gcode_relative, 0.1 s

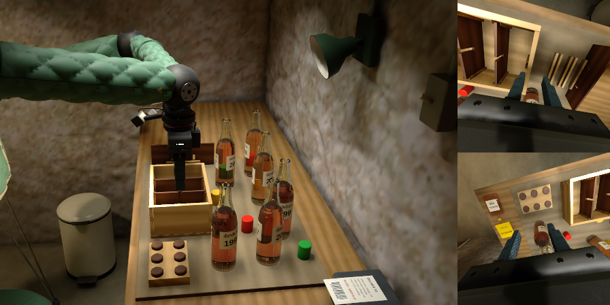R 672 -488 269, -1 0 -100, 7 100 0, 55. L 715 -108 154, 1 -1 -100, 7 100 -1, 34. Camera 582 -1369 756, 20 88 -43, 98 -21 3

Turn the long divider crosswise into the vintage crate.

T1 G91 G1 X20.1 Y0.3 Z2.0
T2 G91 G1 X4.0 Y21.8 Z-1.4
